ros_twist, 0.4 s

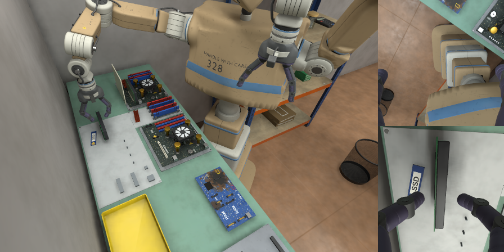R 407 -438 90, 0 2 -100, -82 57 1, 39, tips 0 -28 146, 0 28 146. L 279 152 352, 0 0 -100, 0 -100 0, 126, tips 0 75 146, 0 -74 147. Base. Camera 846 180 719, -64 -30 -71, -45 89 3

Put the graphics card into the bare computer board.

right_twist: {linear: {x: 0.002, y: -0.002, z: -0.003}, angular: {x: 0.00, y: 0.00, z: -0.01}}
right_gripper: {position: 0.039}
right_thumb: {thumb_x: 0.000, thumb_y: 0.000, thumb_z: 0.000}
right_index: {index_x: 0.000, index_y: 0.000, index_z: 0.000}
left_twist: {linear: {x: 0.000, y: 0.001, z: 0.000}, angular: {x: 0.00, y: 0.00, z: 0.00}}
left_gripper: {position: 0.126}
left_thumb: {thumb_x: 0.000, thumb_y: 0.000, thumb_z: 0.000}
left_index: {index_x: 0.000, index_y: 0.000, index_z: 0.000}
cmd_vel: {linear: {x: 0.000, y: 0.000}, angular: {z: 0.000}}
